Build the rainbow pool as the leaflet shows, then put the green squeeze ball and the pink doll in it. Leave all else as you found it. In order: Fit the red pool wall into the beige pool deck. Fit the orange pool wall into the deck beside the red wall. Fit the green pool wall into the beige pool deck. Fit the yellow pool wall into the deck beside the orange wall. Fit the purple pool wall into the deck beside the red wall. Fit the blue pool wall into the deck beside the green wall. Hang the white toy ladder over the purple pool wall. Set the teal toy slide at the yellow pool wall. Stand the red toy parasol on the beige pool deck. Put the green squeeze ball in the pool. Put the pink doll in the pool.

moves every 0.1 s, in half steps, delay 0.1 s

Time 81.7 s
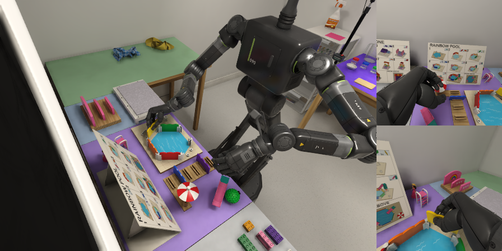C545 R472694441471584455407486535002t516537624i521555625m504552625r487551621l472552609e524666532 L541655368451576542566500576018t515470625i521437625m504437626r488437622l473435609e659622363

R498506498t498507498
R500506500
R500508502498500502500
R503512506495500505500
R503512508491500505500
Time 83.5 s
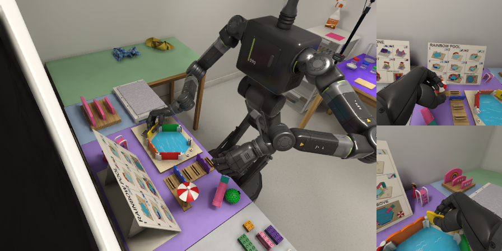C545 R472699442468579449408485535002t515537624i521555625m504552625r487551621l472552609e527668535 L541655368451576542566500576018t515470625i521437625m504437626r488437622l473435609e659622363

R500506502
R500516502
R500524502
R500526502
R500522502e500500498
R498516502t500505498m500497499
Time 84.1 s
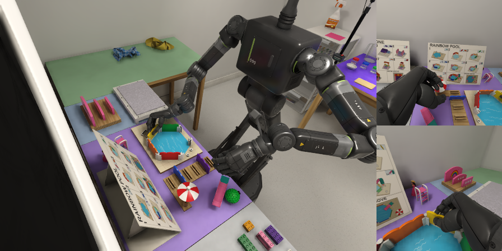C545 R472704442468579449408485535002t515537624i521555625m504552625r487551621l472552609e529669535 L541655368451576542566500576018t515470625i521437625m504437626r488437622l473435609e659622363

R498508502t500502500i500499500m500499500
Rt500499500i500501500m500501500r500501500l500501500
Rt500499500i500502500m500502500r500502500l500502500
Rt500498500i500502500m500502500r500503500l500503500
Rt500498500i500503500m500503500r500503500l500503500
Rt500495500i500506500m500507500r500507500l500506500
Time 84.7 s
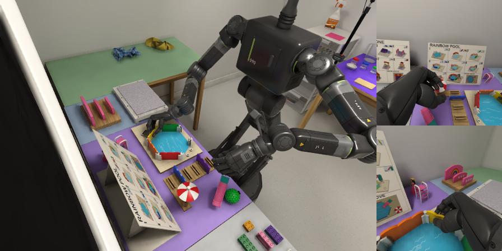C545 R472706442468579449408485535007t515534625i521557625m504555625r487554621l472555609e529669535 L541655368451576542566500576018t515470625i521437625m504437626r488437622l473435609e659622363

Rt500496500i500505500m500508500r500509500l500509500
Rt500498500r500508500
Rl500506500
R500494502
R500474502
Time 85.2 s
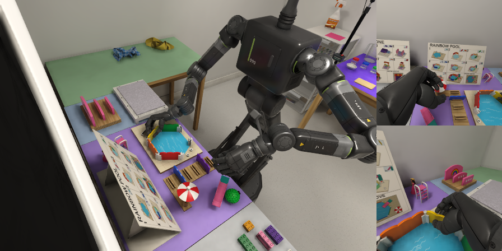C545 R472706442468579449408485535017t515531625i521562625m504563625r487563621l473565609e528669535 L541655368451576542566500576018t515470625i521437625m504437626r488437622l473435609e659622363

R502452502
R515436494500492500500
R534436482502484498500e483488506
R555456469502474498500e487490506
R572484461500466498500e497498504
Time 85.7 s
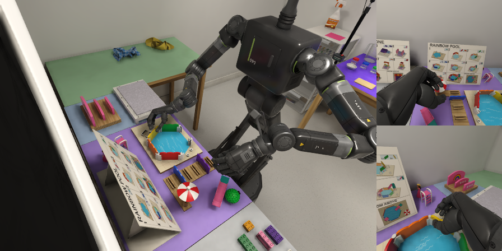C545 R479693438474580446404486525017t515531625i521562625m504563625r487563621l473565609e525666536 L541655368451576542566500576018t515470625i521437625m504437626r488437622l473435609e659622363

R583500456500460496500e502502504
R585506453500460496500e504502500
R581506454500462498500e501500496
R583508454500460498500e501500492
R583508454500460496500e499500488
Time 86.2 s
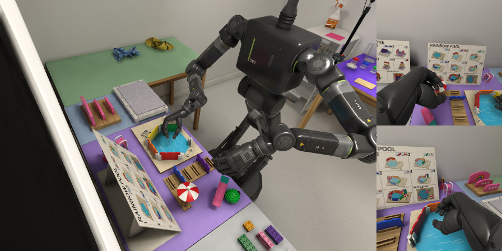C545 R501694425495581441401488491017t515531625i521562625m504563625r487563621l473565609e526667535 L541655368451576542566500576018t515470625i521437625m504437626r488437622l473435609e659622363

R583508454500460496500e498500482
R581508454500462496500e495498478
R579508454500462498500e495496474
R579508454500462498500e494496470
R572506459500466498500e494494468
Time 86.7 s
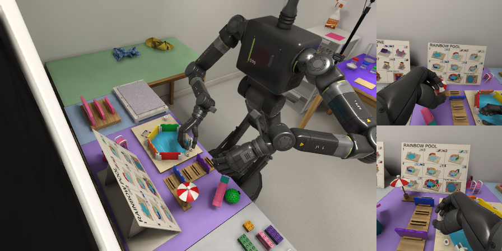C545 R524697413518581444410490457017t515531625i521562625m504563625r487563621l473565609e525666529 L541655368451576542566500576018t515470625i521437625m504437626r488437622l473435609e659622363

R557506469500474496500
R538502479500482498500
R519502490500490498500
R508498497
hold
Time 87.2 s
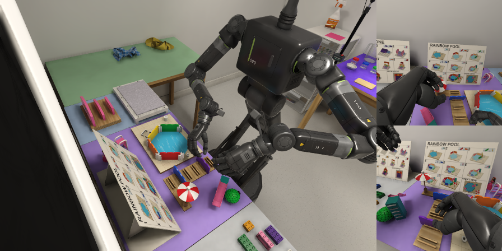C545 R533698407528580447417492444017t515531625i521562625m504563625r487563621l473565609e525666525 L541655368451576542566500576018t515470625i521437625m504437626r488437622l473435609e659622363

hold
hold
R505510495500502500500
R514524486
R520534481500502500500
R518534480
